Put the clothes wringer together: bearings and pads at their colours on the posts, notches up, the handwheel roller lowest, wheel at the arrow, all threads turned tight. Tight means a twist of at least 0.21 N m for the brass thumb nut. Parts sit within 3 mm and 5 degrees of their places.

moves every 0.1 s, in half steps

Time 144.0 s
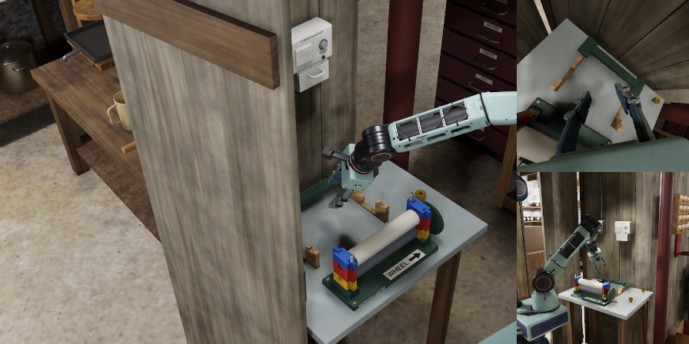C541 R530793569470586540503458591056e632703521

R482538590520456481500e482560552
R477550583520456481500e476564546
R473562572520458481500e469566542
R471568560519460483503e468564537
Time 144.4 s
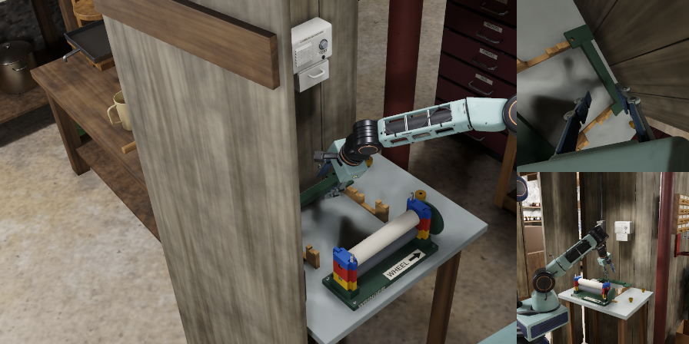C541 R526804588469586541467450580056e627718532

R475558541515468485500e472550526
R482540524510478490500
R489518508506490497500
hold
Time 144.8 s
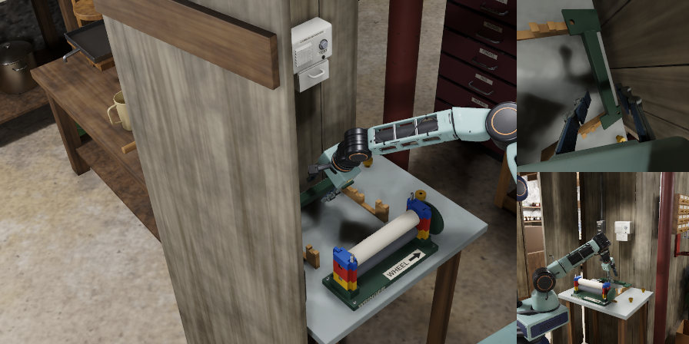C541 R523814594469585542450448569059e622726536

hold
R500498500
hold
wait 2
R494512506500500500497
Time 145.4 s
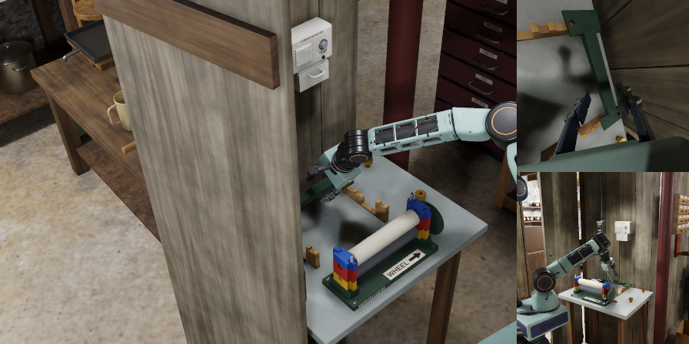C541 R522814594469585543450447569059e622726536

R489524512
R483538518500500500496
R482540520500498500494
R486536517
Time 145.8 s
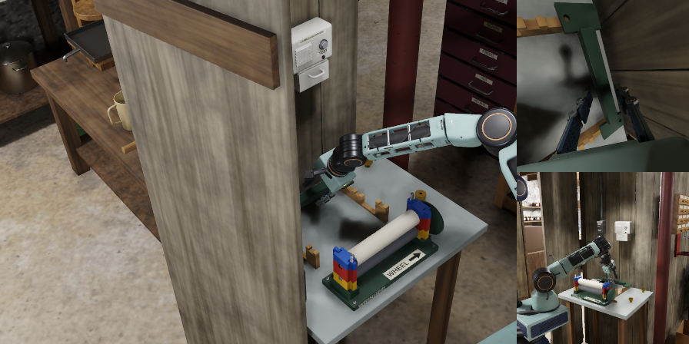C541 R519821598469585542449447568050e618732538

R490526513
R494514506
R498504503
hold
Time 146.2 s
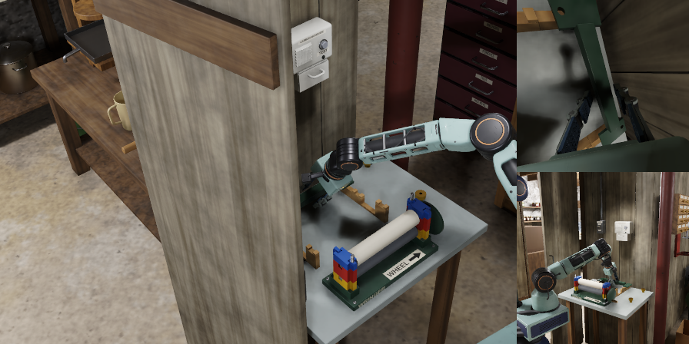C541 R518825600468585542449447568050e616735539

R500500500500502500460
R500500500500502500460
R500500500500500500460
R500500500500500500460
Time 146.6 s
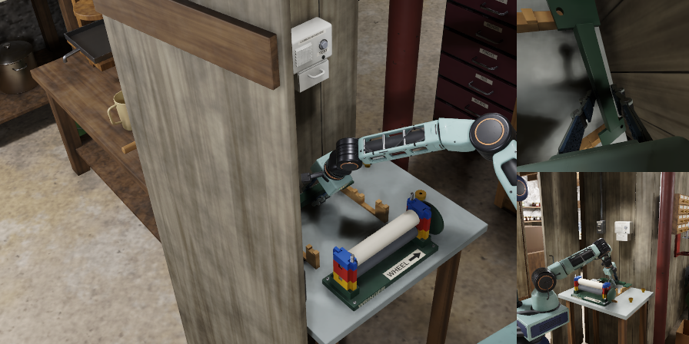C541 R518825600469585543450447569036e616735539

R501500498500500500490
R500500500500500500490
R500496500500500500490
R500480500e507496499
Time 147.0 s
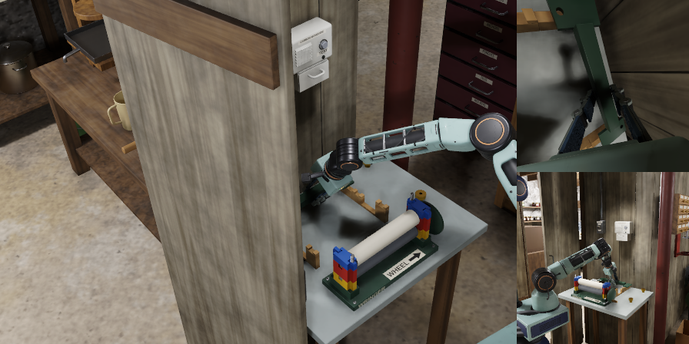C541 R518824599469585542450447569036e616734539

R500454500e511486497
R500420500e513468489
R504400497e515458485
R512398482
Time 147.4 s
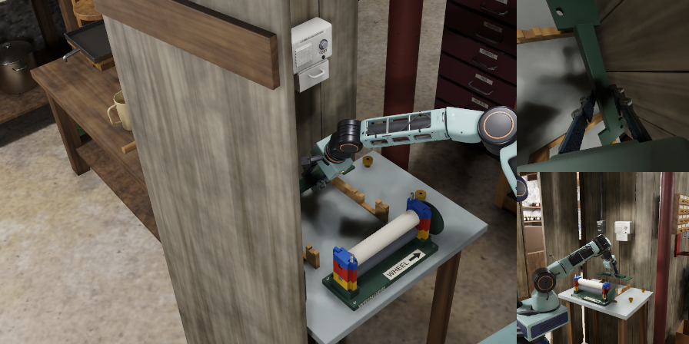C541 R518810599469585542450448569036e618729537

R527408464
R543434444
R556458428e561436468
R561472419
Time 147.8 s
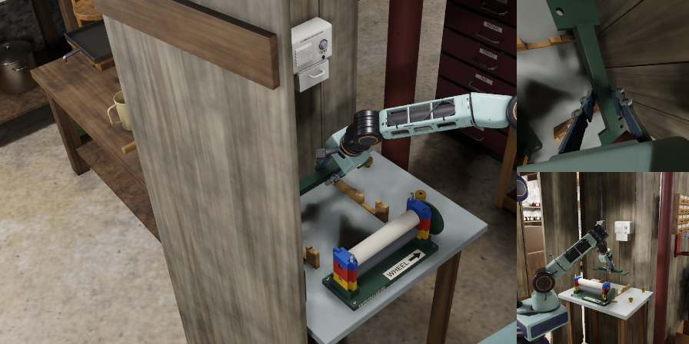C541 R528794586468585543450447568036e629714530

R562476418
R563478416e556440449
R562478418e555446446
R562476418e553446438
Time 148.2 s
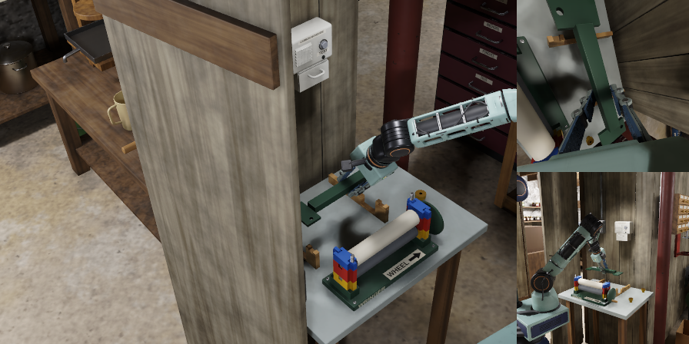C541 R542789568468584543450446568036e642700518

R560476417e551448430
R563478416e551452425
R563478416e553458422
R562480418e557468426
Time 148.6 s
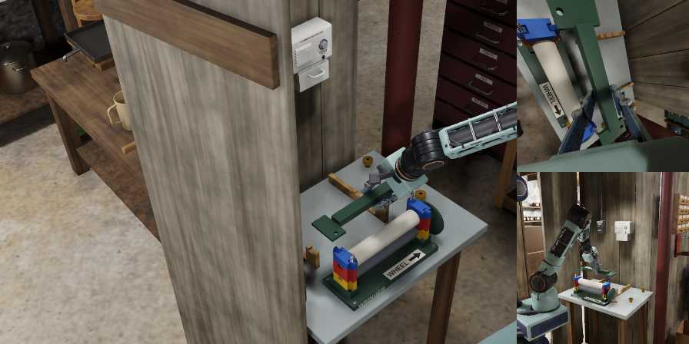C541 R555784549468585543450447568036e653689501

R558486425
R540506449
R520522472
R503518490
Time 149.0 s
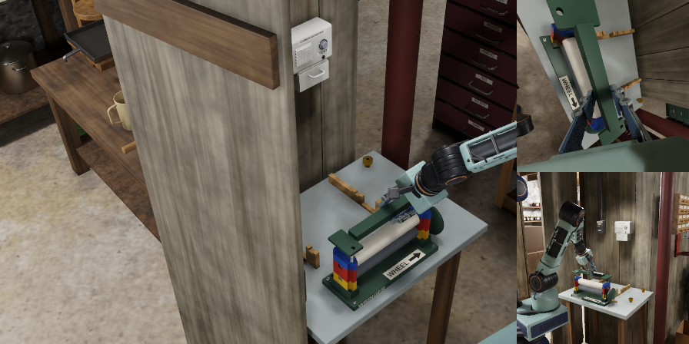C541 R563787540469585543450447568036e660686492

R501504498
hold
hold
R498508499
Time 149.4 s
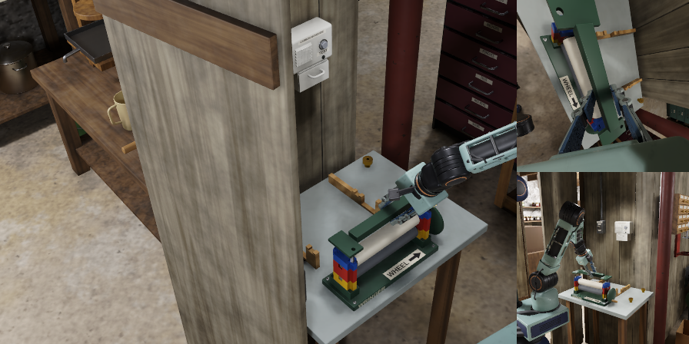C541 R563787540469585543450447569036e660686492

R499520497497498501500
R499528497
R500526500
R501526498
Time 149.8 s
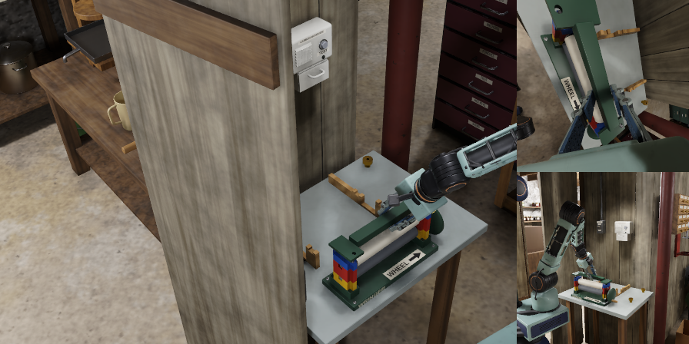C541 R562792540468585541450448569036e657686493

R499526497
R499518497
R499516497
hold
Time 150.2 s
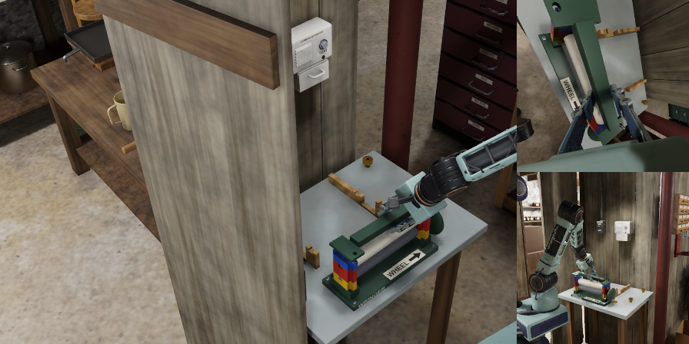C541 R562794540467585542451447569036e654684492

hold
R500494496
R500476496
R498458499
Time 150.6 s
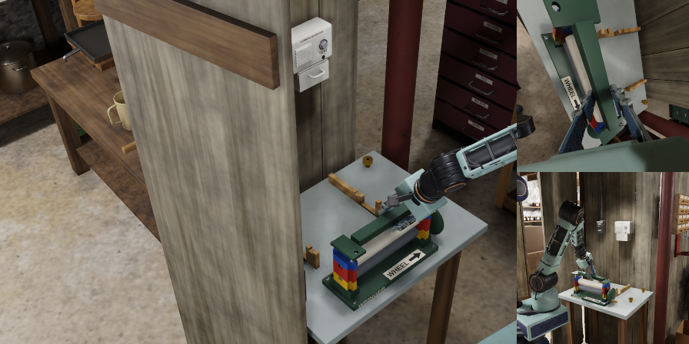C541 R563791539469586541449448569036e656685492

R498456499
R498472499502500501500
hold
R500496500
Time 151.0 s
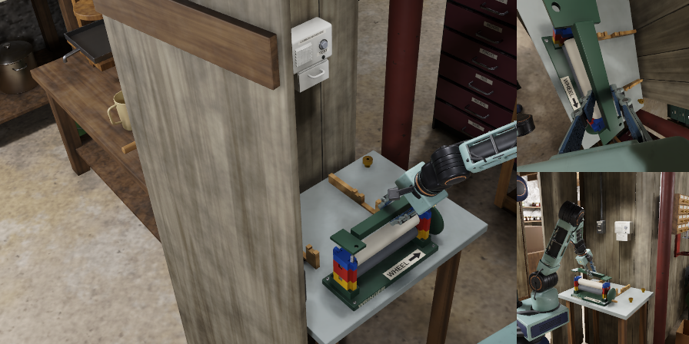C541 R562787539469585542449448569036e660686492

hold
R500498500
R498502499504502497500
R497506501507504495500
R496514500510506494500
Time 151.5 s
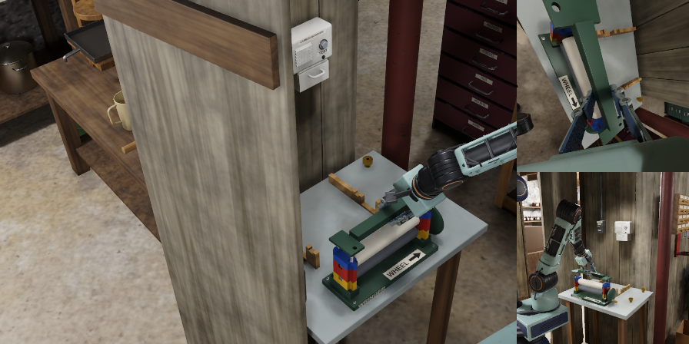C541 R562788540472584546450446568036e656684490

R498518499509506496500
R499522497
R503526499501500498500
R502530501
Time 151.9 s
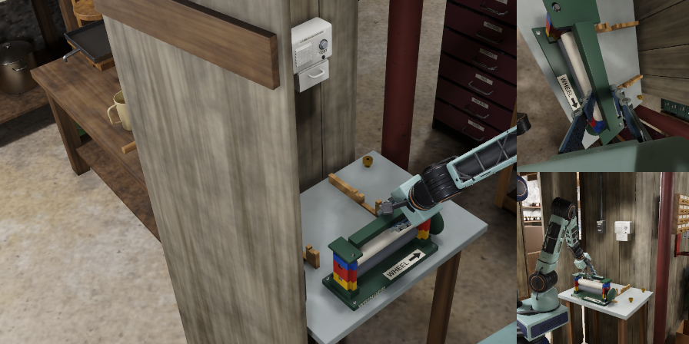C541 R562794540474583549450445567036e646680485

R500526500
R501514498
hold
hold
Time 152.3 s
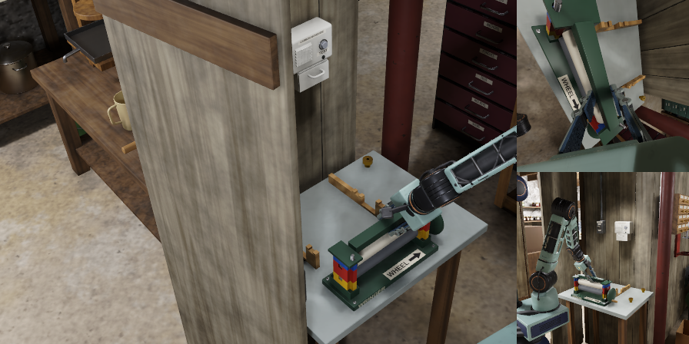C541 R562796539474583549450445567036e643680485

R500502500500500500514
hold
hold
hold
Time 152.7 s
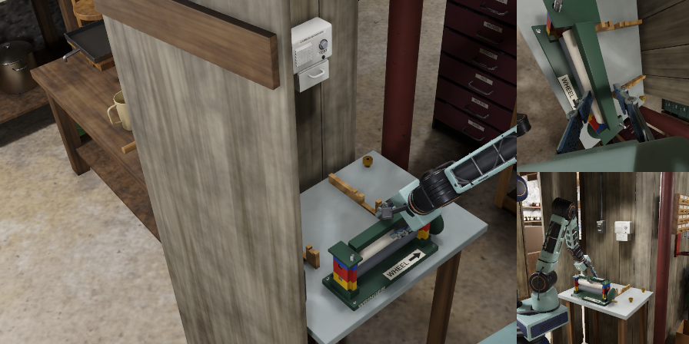C541 R562797539474583549450445567050e643680485

hold
hold
R500496500
R505480491
R509458484499504502500
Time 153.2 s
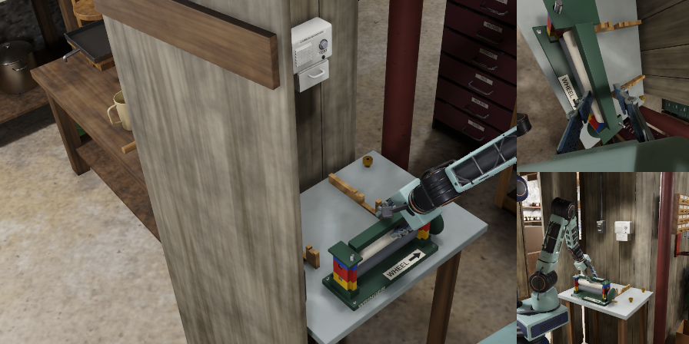C541 R562795539474583549450445567050e644680483

R509430489493514508500
R505412507488526514503
R507438545486532517500
R507478582483536518504
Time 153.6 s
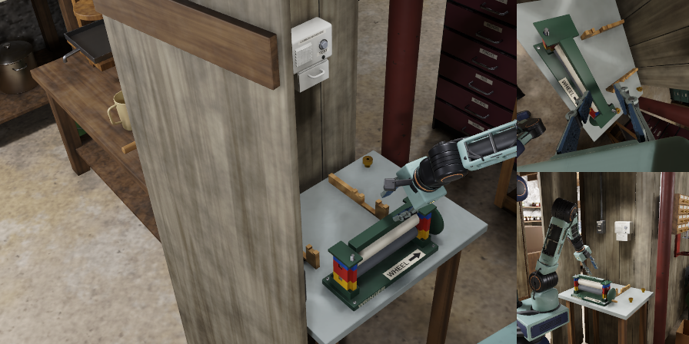C541 R564780541475585547467447578053e657682485

R505506601483534518500
R507518607486532517500e489522556
R510524606489532516500e494532568
R510526609487532516503
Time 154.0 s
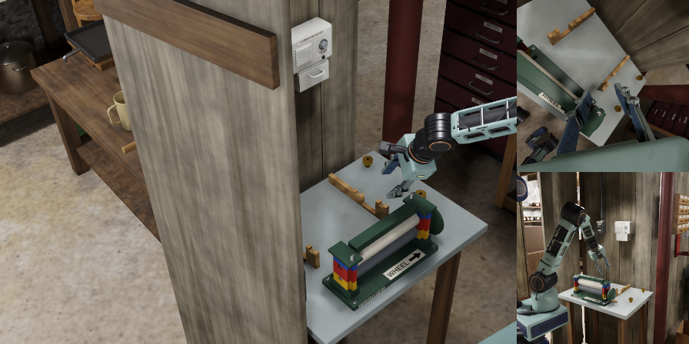C541 R566783564475587543495455589054e655687497

R510526606487532516500
R510526606487532516500
R510526606488532514500
R510528609488534514500e491556570
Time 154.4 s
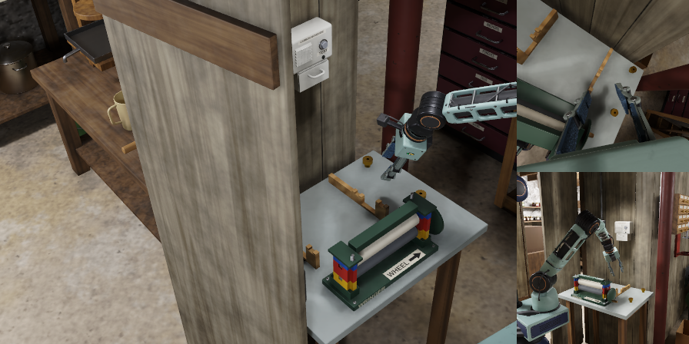C541 R568788587475589539521466592057e654698513

R511528607489534512500e490560568
R510528606489532512503
R507532607488534514500
R504536603488534514504
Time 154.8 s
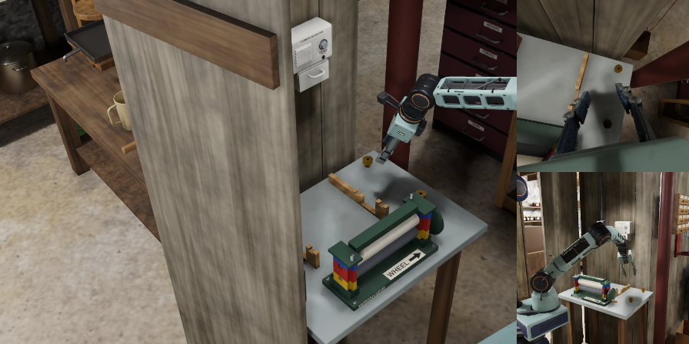C541 R570794607476590536543477587059e650712528

R501548597488536514500
R495564587488538514500
R487578573489538512500
R482582557489536512500e451582539
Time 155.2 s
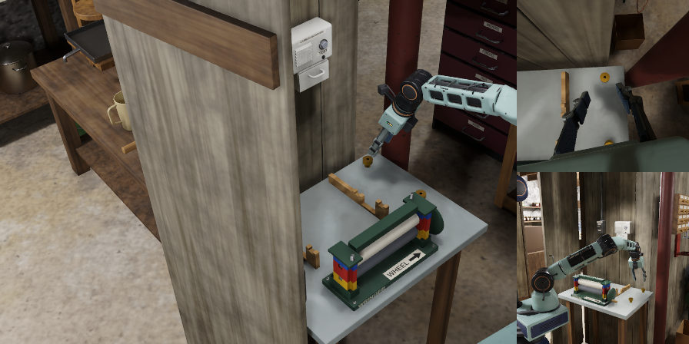C541 R569808629476592532570493571061e640729539

R483572539491528509500
R488552521494518506500
R491526509
hold
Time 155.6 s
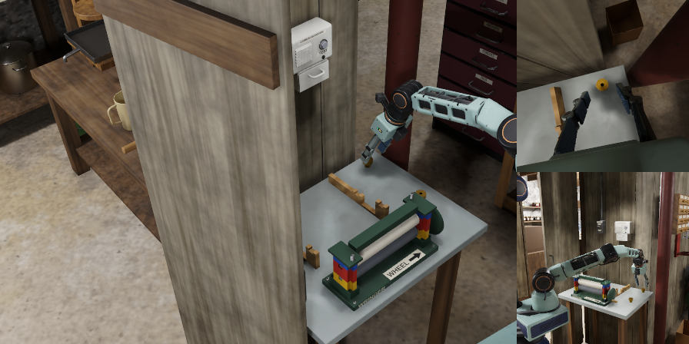C541 R567819635476592530580501561061e633740543

hold
hold
R495510504500502500493
R490520510500502500486
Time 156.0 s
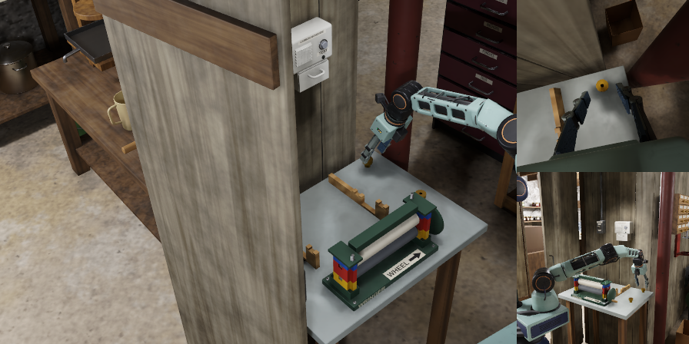C541 R566820635476592531580500560059e633740543

R485532515
R487536516500500500496
R489532512
R493524508500500500460
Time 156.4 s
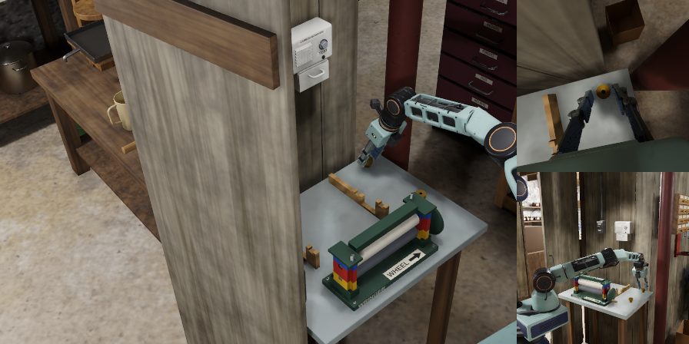C541 R564826638476592530580501560045e628748544

R497512505500500500460
R499504502502500501460
hold
R500496500501498498500
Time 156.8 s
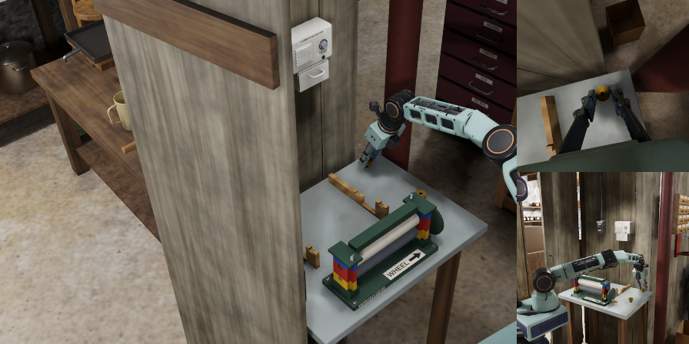C541 R563829639476592531580501560031e627749545

R500478500499496497500
R500456496498488495500
R503436479497466489500
R500428454495444484500
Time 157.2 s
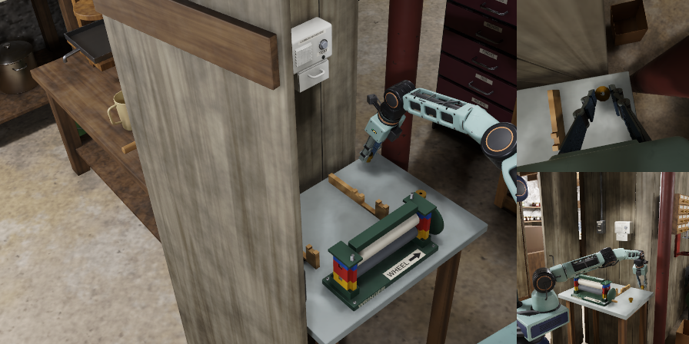C541 R563820637477593527571498570031e626746544

R497436427495436481500
R494450408494436483500e527456492
R494454400493434484500
R496454400491434488500
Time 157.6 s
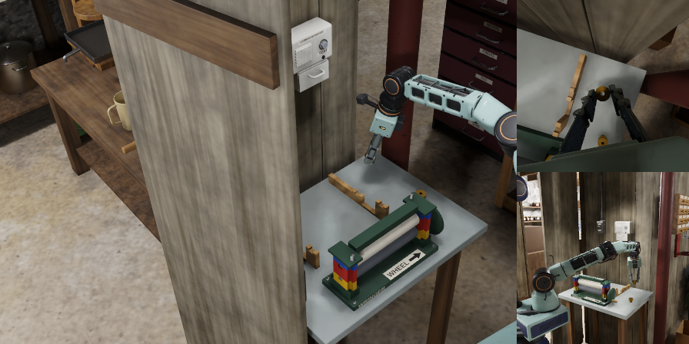C541 R562808619479597512529494595031e631736541

R499454399489432491500
R504456402490432494500
R511456403490432497500e534476489
R518454402489432499500e537480491
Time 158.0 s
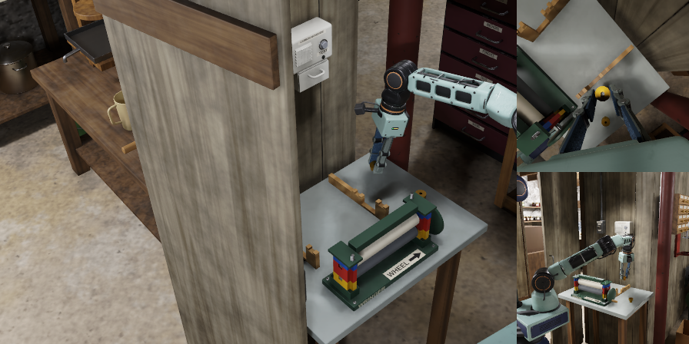C541 R563798597482598496478500598031e638728538

R527454403487432502500e543482489
R533454404486432504500e545486489
R538454407487432507500
R539454410485434510500
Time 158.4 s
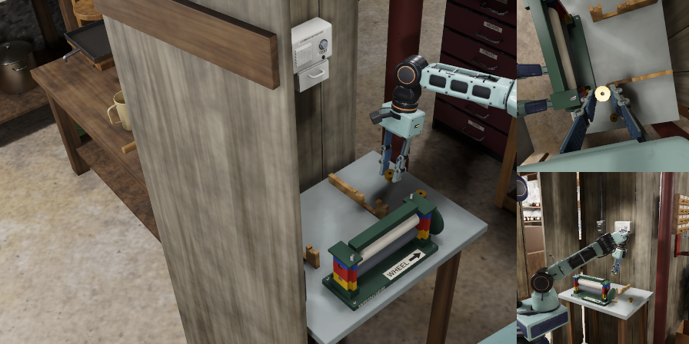C541 R570788576485597480433505574031e649723535

R538460411486436513500
R534470418486436513500
R521494445489450512500e523526508
R509518475490464510500
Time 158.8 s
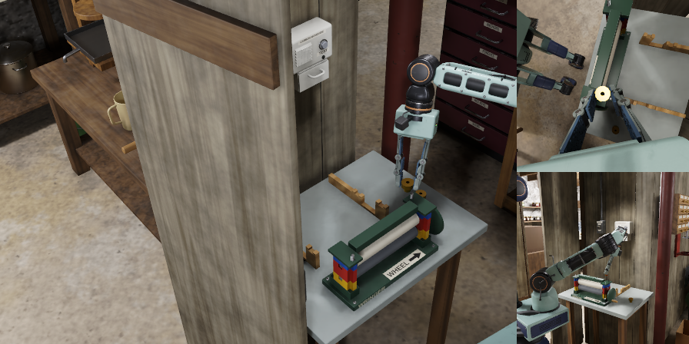C541 R576782560488593466407501537031e657724534

R502518492493482505500
R499506497497494501500
hold
hold
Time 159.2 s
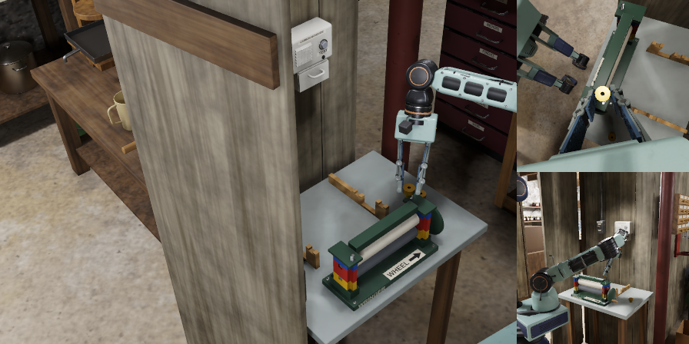C541 R577784559489592462404500529031e656728536

R508500511
R515502522
R519502524502500501500
R516502520
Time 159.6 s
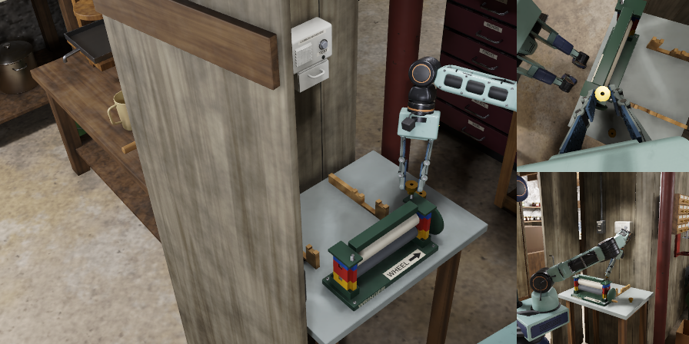C541 R579784562489592463404500529031e657728536

R509504512
R503510504
R500512500
R500512500
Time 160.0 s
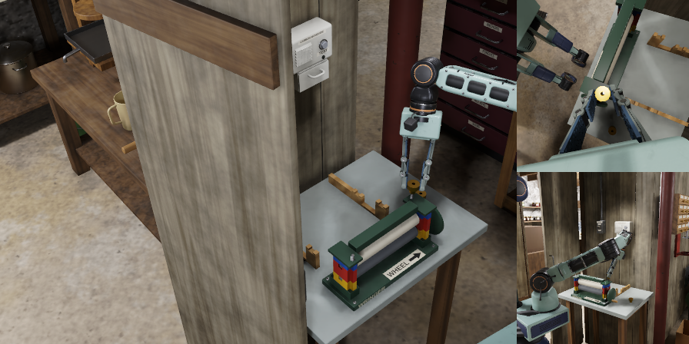C541 R581786564489592463404500529031e658729536

R500512500
R500512500
R500518500
R500520500
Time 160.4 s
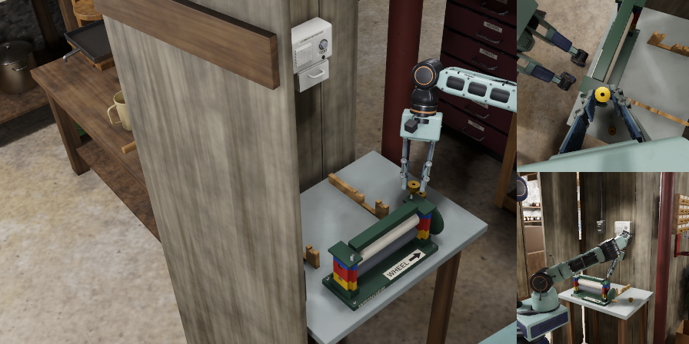C541 R581788564488592463404499529031e658730537

R498512499
hold
R500500500
hold
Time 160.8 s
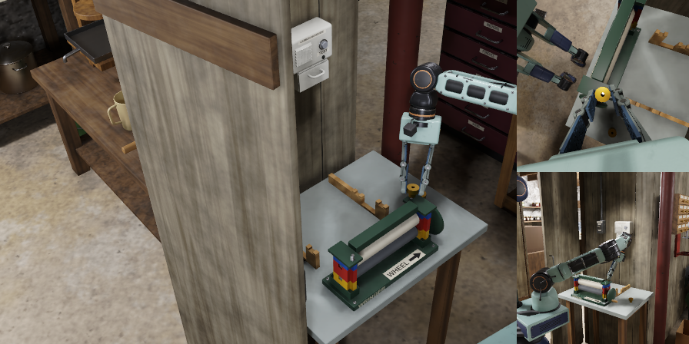C541 R580790564489592463404500529031e658730537

R502500501500506500500
R503500499500536500500
R505500498500568500500e563478469
R506500497499582502500
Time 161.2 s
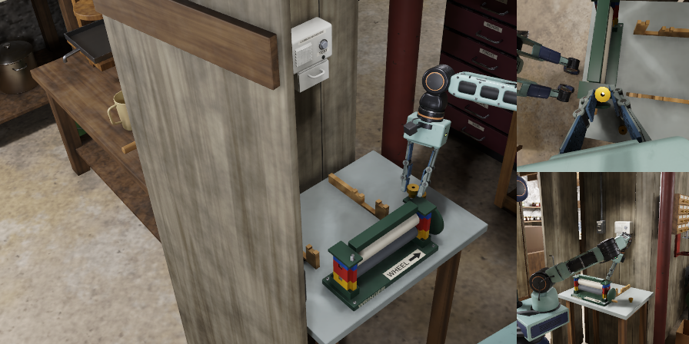C541 R581790564477592469420500560031e665728533

R506500497499586502500
R505500496499586502500
R506500494498584499500e541440434
R504500493498586499500e525432431
